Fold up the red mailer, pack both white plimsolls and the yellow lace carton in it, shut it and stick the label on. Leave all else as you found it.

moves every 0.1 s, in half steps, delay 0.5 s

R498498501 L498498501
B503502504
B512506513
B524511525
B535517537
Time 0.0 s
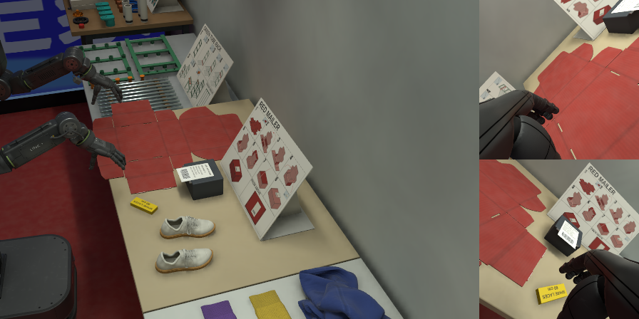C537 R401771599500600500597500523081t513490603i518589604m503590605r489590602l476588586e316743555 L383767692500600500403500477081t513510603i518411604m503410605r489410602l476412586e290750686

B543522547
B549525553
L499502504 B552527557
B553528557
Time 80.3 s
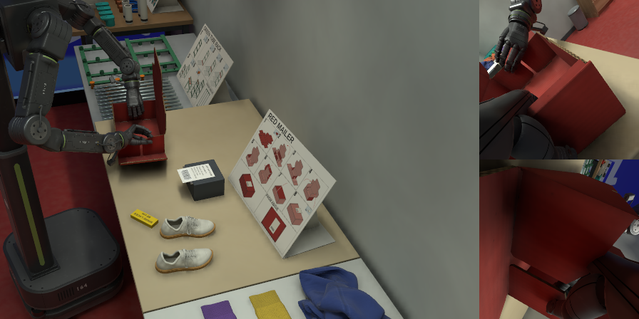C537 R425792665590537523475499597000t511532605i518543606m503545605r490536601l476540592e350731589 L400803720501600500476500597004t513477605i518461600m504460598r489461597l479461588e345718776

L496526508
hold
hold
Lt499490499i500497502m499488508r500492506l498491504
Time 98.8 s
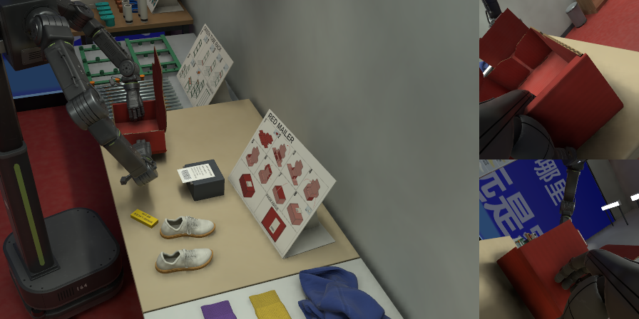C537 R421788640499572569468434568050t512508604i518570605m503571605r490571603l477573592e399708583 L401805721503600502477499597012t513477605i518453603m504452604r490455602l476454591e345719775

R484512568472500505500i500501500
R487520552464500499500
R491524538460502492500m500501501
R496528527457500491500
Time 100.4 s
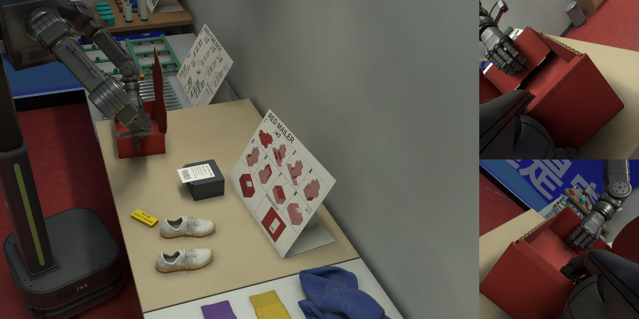C537 R414799666498600508476492597051t512508605i518571605m503572606r490571603l477573592e415702593 L401805721503600502477498597012t513478605i518453603m504452604r490455602l476454591e345719774

R502504499
hold
Rt502511500i500501500m500501500r500489500l498494501
Rt503524500r498488501l498482502
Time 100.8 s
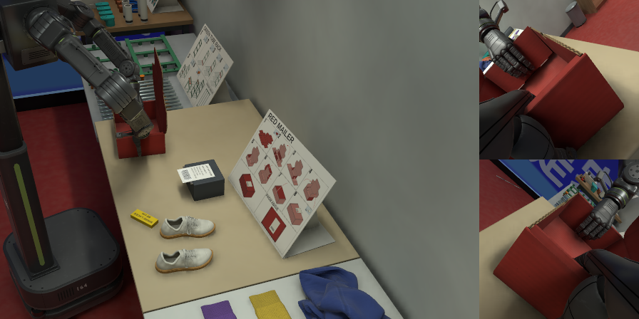C537 R415801664500600501476499597051t512508605i518571606m503571606r490571603l477573592e417701595 L401805720503600502477498597012t513477605i518453603m504452604r490455602l476454591e345719774

Rt503529498i500494500m500494500r499482496l499482501
Rt503524497i500488501m500488501r498481496l501483499
Rt502518496i501484499m500483497r500482495l502483498
Rt503528489i500482496m500482494r501483494l503483497
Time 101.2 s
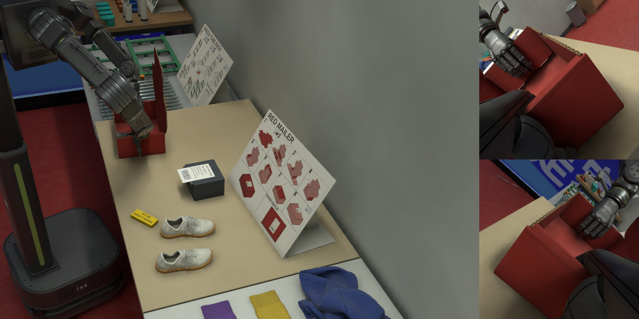C537 R415801664500600501476499597050t512508605i518571605m503571605r490571603l477573592e417701595 L401805721503600502477498597012t513477605i518453603m504452604r490455602l476454591e345719774

Rt503533486i500482495m500483493r503484494l504484496
Rt503535484i499483494m501484492l505486496
Rt502535484i499483493m501485491r502489495
Rt502535482i498483492m501485490r502490495
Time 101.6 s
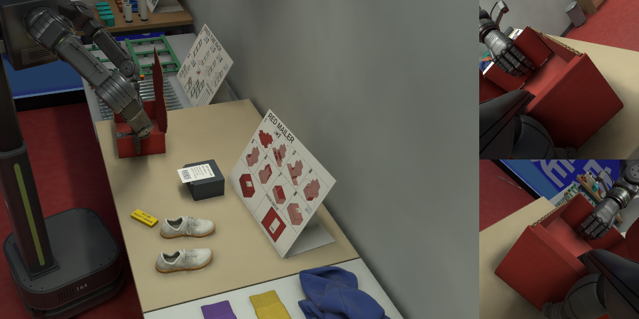C537 R415801664500600500475500597020t515528606i518561606m503561605r486559602l474557594e417701595 L401805721503600502477498597012t513477605i518453603m504452604r490455602l476454591e345719774

Rt501536481i498484492m500485490r502489495
hold
hold
hold
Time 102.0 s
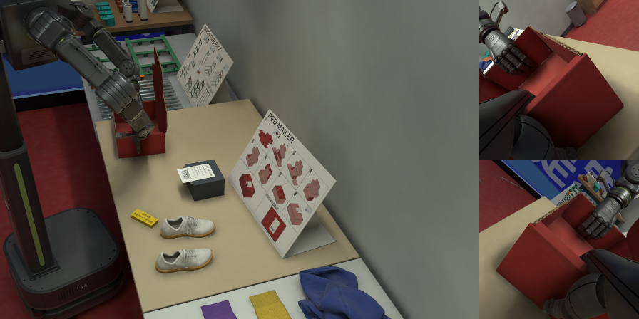C537 R415801663500600500474500597007t515531606i519551603m504551601r487551600l474549593e417701595 L401805721503600502477499597012t513477605i518453603m504452604r490455602l476454591e345719775

hold
hold
hold
R501508502
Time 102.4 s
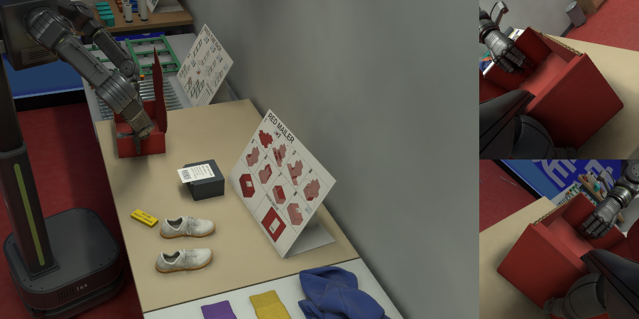C537 R415801663499600499474500597003t514531606i517547602m506547599r486547598l475546592e417701595 L401805721503600502477499597012t513477605i518453603m504452604r490455602l476454591e345719775

R502518499
R502526499
R501530497l504493497
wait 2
R503524495
hold
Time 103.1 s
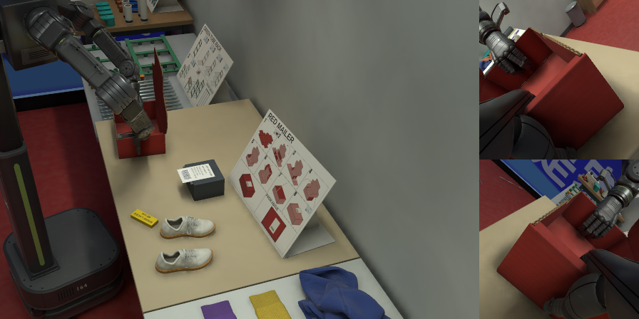C537 R415802663500600500474500597003t514530606i517546601m506547598r486546598l475546592e417702595 L401805720503600503477498597012t513477605i518453603m504452604r490455602l476454591e345719774

hold
hold
hold
R503526495t499510497i500510505m497511508r503507505l502509500
Rt500515495i500508504m497510507
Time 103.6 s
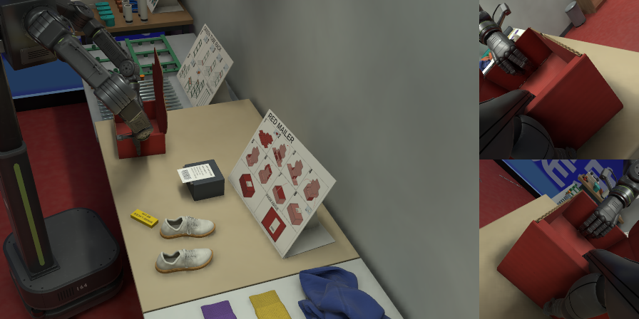C537 R415803663501600501474500597003t514530606i517545600m506546597r486546597l475545592e416702595 L401805720503600503477498597012t513477605i518453603m504452604r490455602l476454591e346719774

R501524497t500516495r503505504
Rt500515495i500501500
hold
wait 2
R496522501
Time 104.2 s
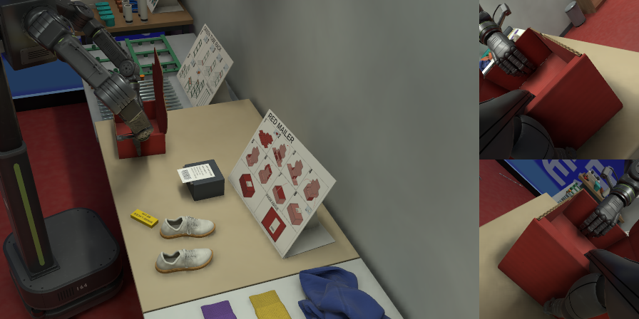C537 R415803663502600500475501597011t514531606i517553605m504555604r489553602l476553592e417702596 L400805720503600503477498597012t513477605i518453603m504452604r490455602l476454591e346719774

hold
hold
hold
R494504502
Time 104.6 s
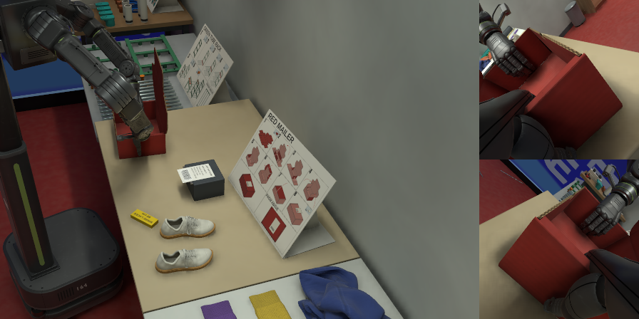C537 R416803663504600499474502597010t515532605i517554604m503556604r490553602l476554592e417702596 L400805720503600503477497597011t513477605i518453603m504452604r490455602l476454591e346719774

R494488502t500524490i500494498m500497499r500497499l501500500
R494486502t503537479i500485495m500493498r500495498l501499500
Rt506543469i500481492m501490497r501493498l501498500
Ri499481492r501493497
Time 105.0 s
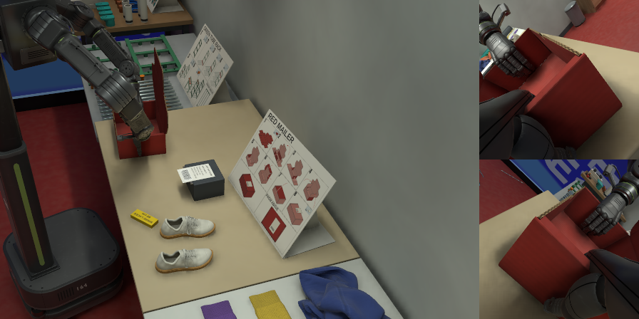C537 R416803663504600499474502597010t515532605i517554604m503556604r490553602l476554592e417702596 L400805720502600503477497597011t513477604i518453603m504452604r490455602l476454591e346719774

Rt507542469i498481491r501492497l501498500
hold
hold
Rr500493498
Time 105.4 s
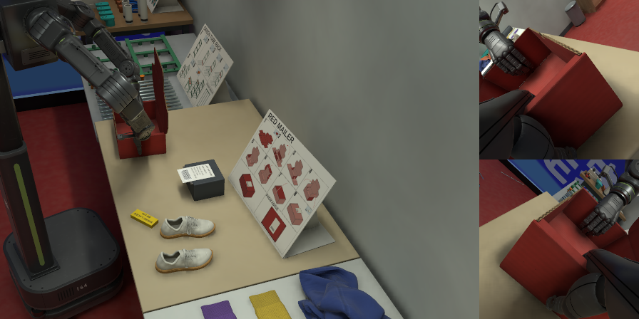C537 R416802662502600498475502597004t514536605i519552604m503553603r489553602l476553592e417701595 L401805720503600503477498597012t514477605i518453603m504452604r490455602l476454591e345719775

hold
hold
Rt502522488i503486496m500486495r501488495l503488496
Rt500509494i503483493m500484491r502483492l504486495
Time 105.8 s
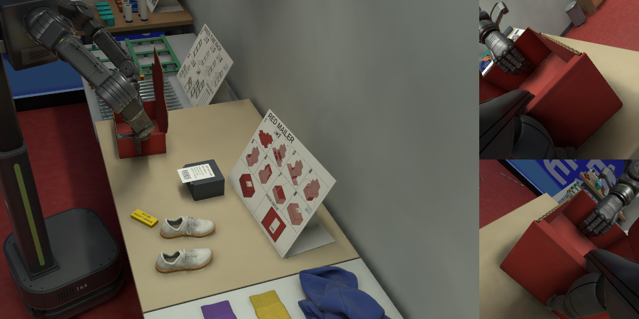C537 R416802662501600498474502597003t513536605i514551604m504552603r490552602l476553592e417701595 L401805720503600503477498597011t514477605i518453603m504452604r490455602l476454591e345719774

Rr502484492l504488496
Rt501514492i500486493m502489492r502488494l504492497
R499500496i499488493m503491493l504494497
Rt501516492i499487493
Rt501515492m502492495
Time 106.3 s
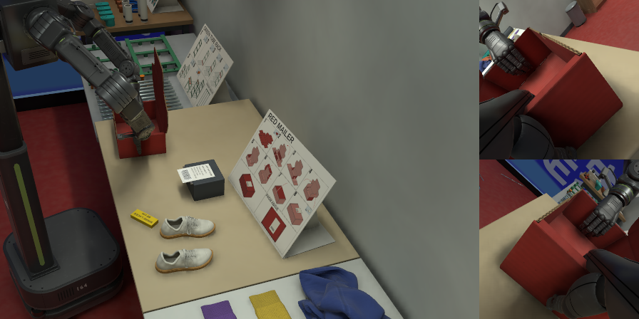C537 R416802662501600499474501597004t513534605i516550604m503550603r489550602l476550591e417701595 L401805720503600503477498597011t514477605i518453603m504452604r490455602l476454591e345719775

hold
hold
Rt500515493
Rt500513493
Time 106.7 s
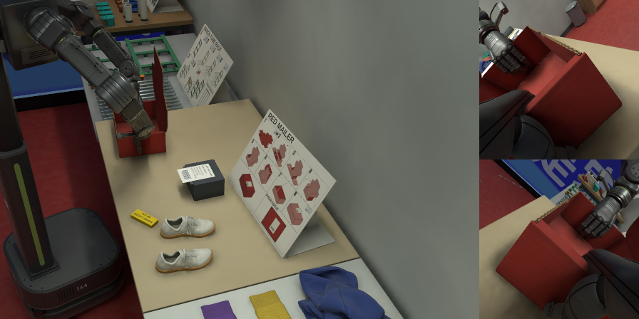C537 R415801663501600500474500597004t513528604i516545602m502546600r489545600l477545590e417701595 L401805721503600502477498597011t514476604i518453603m504452604r490455602l476454591e345719775

Rt500512493
Rt501511494
Rt501511494
Rt501510494
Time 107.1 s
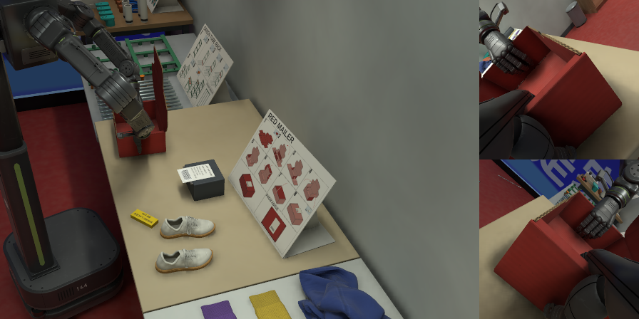C537 R415801664501600501475499597004t513527603i523543602m505544599r490544600l478544590e417701595 L401805721503600502477499597011t514476604i518453603m504452604r490455602l476454591e345719775

R499506490
R499512490
R499516490
R499518490
R499520490
R499520492
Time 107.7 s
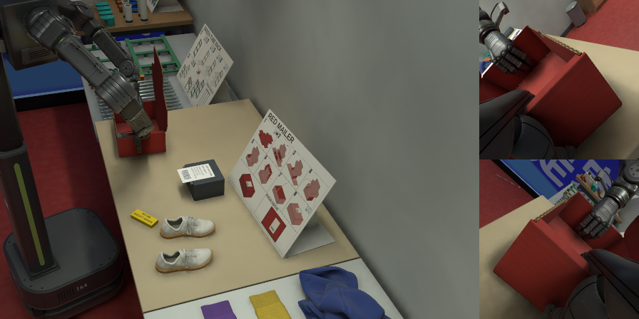C537 R415801664501600501475499597005t513526600i522542601m505544599r490544599l478544589e417701595 L401805721503600502477499597011t514476604i518453603m504452604r490455602l476454591e345719775

R499520492
R499524492
R499524492497500503500
hold
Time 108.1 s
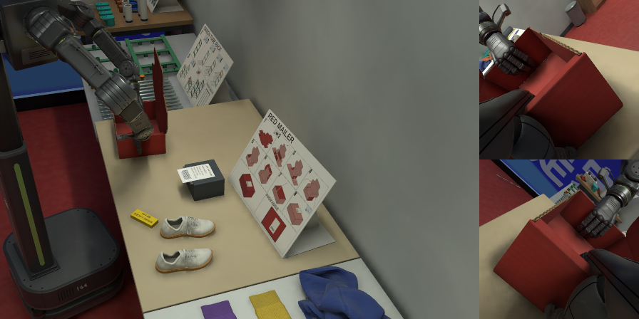C537 R415803664501600502476499597004t513526600i522542601m505543599r490543599l478543589e416703595 L401805720503600503477498597012t514477605i518453603m504452604r490455602l476454591e346719774

hold
hold
hold
Rt500505502i497498500m498510507r499506503l499506503
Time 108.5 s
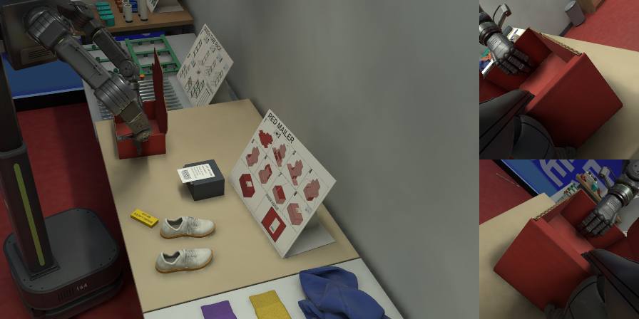C537 R415804664502600502475499597004t514525599i522542601m505543598r490543599l478543589e416703595 L401805720503600503477497597011t513477605i518453603m504452604r490455602l476454591e346719774

R499524492t500505504i495508504
R499526492t500507503i496506503m498508505r500504502
Rt500508500i497502501m499501500
Rt500508499i499498500m500497500
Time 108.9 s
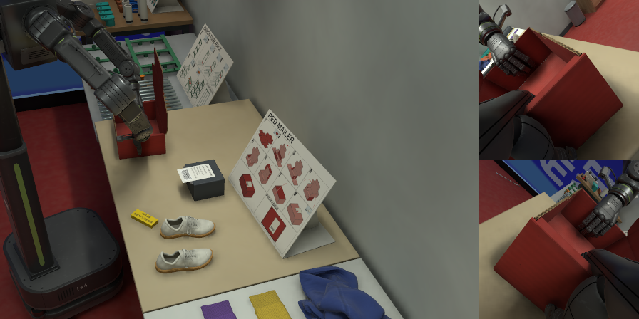C537 R415804664502600502475499597004t514525599i522542601m505543598r490543599l478543589e416703595 L401805720503600503477497597011t513477604i518453603m504452604r490455602l476454591e346719774

hold
Rr500501500
R495522497t500507498i500498499
hold
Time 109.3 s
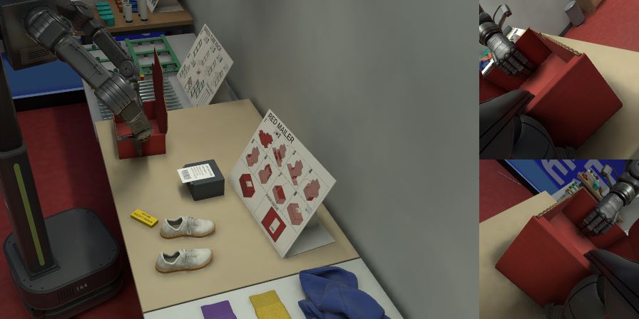C537 R416804663503600501475500597010t513527604i518548604m503552605r490548601l476548592e417703596 L401805720503600503477497597011t513476604i518453603m504452604r490455602l476454591e346719774

Rt500508498i500497499m500499499
hold
hold
hold
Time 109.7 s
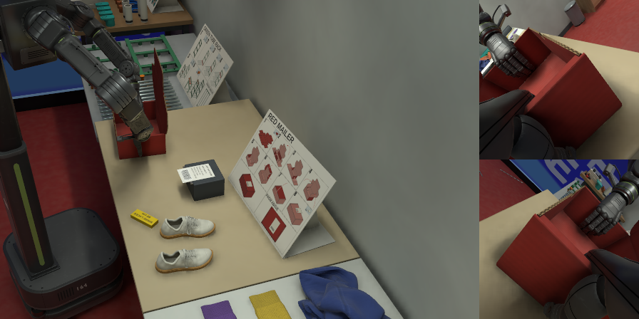C537 R416804663504600500474502597007t514528604i518547604m503549605r490548601l477549592e417702596 L400805720503600504477497597011t513476604i518453603m504452604r490455602l476454591e346719774

R493520498t500506498 L496524508
R493518498t500503499i500499500 L496522508t500497500i500493503m500494502r499493502l500493502
Rt500499500i500501500m500501500 Lt499514502i500477504m499478503r499481503l498479502
R494512500t500499500i500501500r500501500l500501500 L496516508t500526501i500465502m500466502r500463501l500467498
R495486497t500498500i500502500m500502500r500503500l500503500 L497490509t500529499i500469499m500473500
R497454497t500498500i500503500m500503500r500504500l500503500 L498458513t500525496m500482498r501481498
R496424499t500495500i500505500m500505500r500506500l500506500 L499428511t500514496m500492498r500490497l502491496
R492406502t500490500i500512500m500512500r500511500l500511500 L497408505t500504499r500495498e496446541
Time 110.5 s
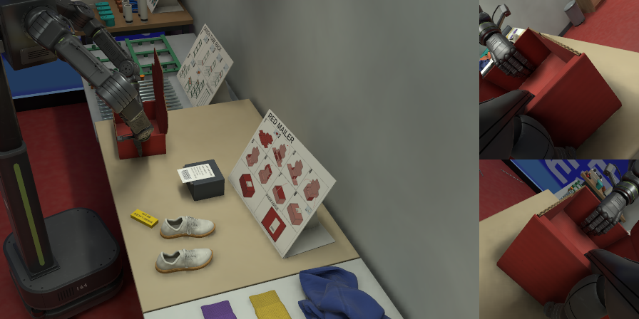C537 R416804663504600499474502597007t514529604i518548605m503548604r490549601l477549592e417702596 L400805720502600504477497597015t513477605i518449605m504449605r489452603l475450593e346719774

R490402501t499485501i500516501m500516501r500512501l500516500 L494406502t500498501e499440538
R494410500t499482501i500519501m500518501r500515501l499520500 L495412504e501446531
R496440501t499481500i500519500m500518500r500516501l499519498 L499442503
R499472503t500481500i500518500m500518500r500519500l501517495 L499474503
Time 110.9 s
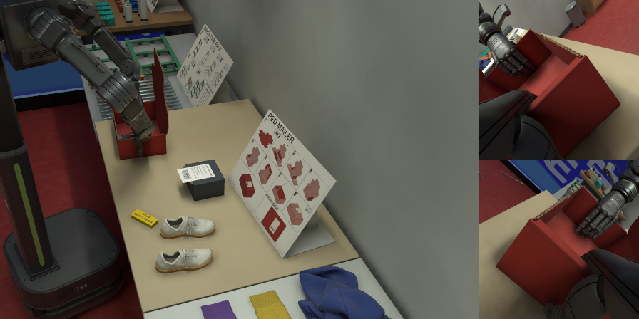C537 R417802662502600498475502597011t514527604i518550605m503551604r490551601l476551592e417700594 L401802721501600503477498597075t513505605i518416606m503418606r489419604l475421590e345717776

Rt500486499i499511500m500513500r500516499
Ri499507499r500510499l501506497 L498500501
Rm500503500
hold
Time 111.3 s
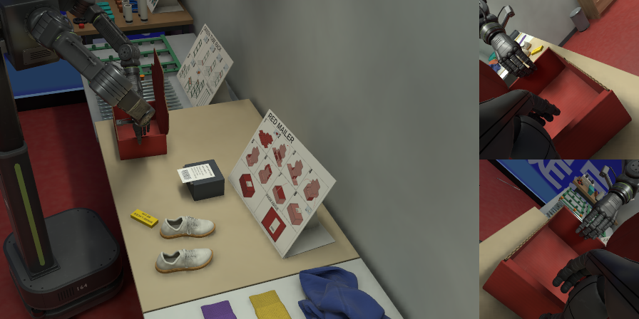C537 R416785662501600500476500597041t513512605i518566606m503567605r490565602l476568592e414690587 L401786722501600501476500597081t513508604i518414605m503414605r489414602l476415587e345707783

Ri500501500
R496500499 L496502501
R494500500
hold
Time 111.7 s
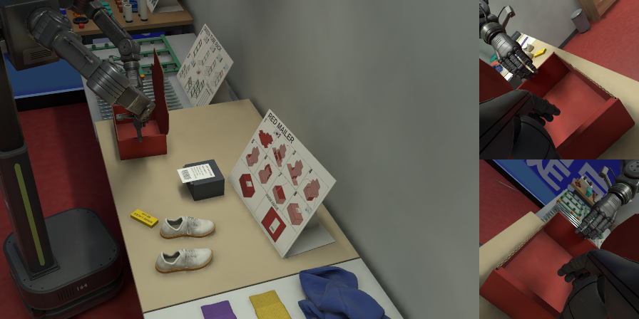C537 R417781662500600500476500597078t513494604i517584606m503585605r490585602l477584588e413688586 L401782722500600500476500597081t513507604i518414605m503414605r489414602l476415587e345705785

R494500500 L496500501
hold
L496500501
hold
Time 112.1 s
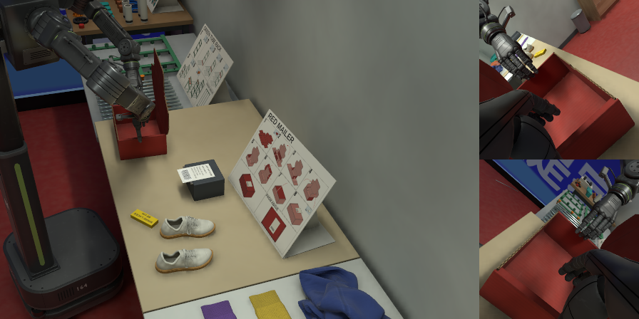C537 R417781662500600500475500597080t513493604i517586605m503586605r490586602l477585587e413688586 L401782722500600500476500597081t513507604i518414605m503414605r489414602l476415587e345705785

R497492497 L491494499
R498464486 L473468494
R497436471 L448444489
R496426453 L421442483
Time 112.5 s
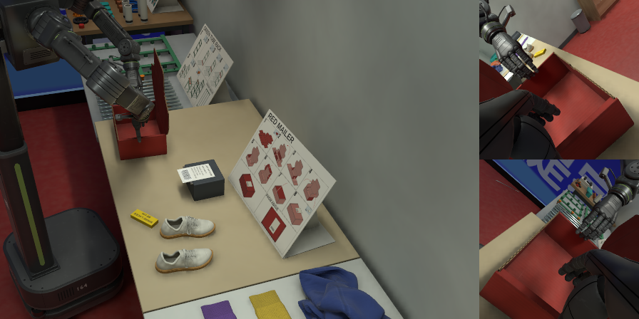C537 R416781662500600500475500597080t513493604i517586605m503586605r490586602l477585587e413688586 L401783722500600500476500597081t513507604i518414605m503414605r489414602l476415587e344705785

R495436443 L400458477e465460536
R495460458 L391468474e464466532
R498482480 L395474474
L429484482
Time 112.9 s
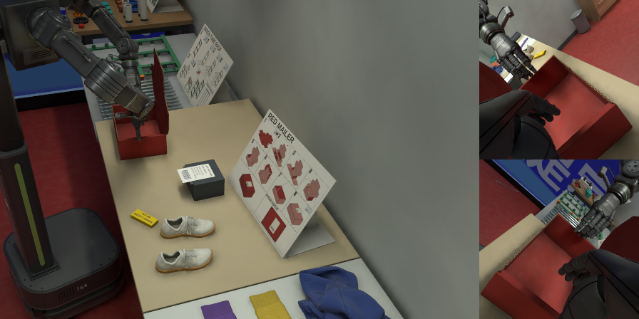C537 R416776659500600500476500597080t513493604i517586605m503586605r490586602l477585587e410684583 L397778721500600500476500597081t513507604i518414605m503414605r489414602l476415587e343702788

R500500500
hold
hold
hold
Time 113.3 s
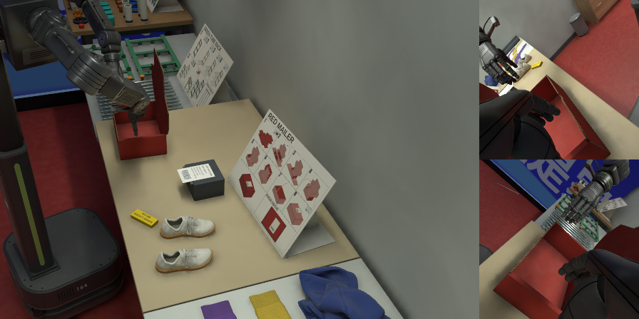C537 R416768652500600501476500597080t513493604i517586605m503586605r490586602l477585587e404676578 L381771718501600500476500597081t513507604i518414605m503414605r489414602l476415587e338696793

hold
hold
B500498499
B500494498
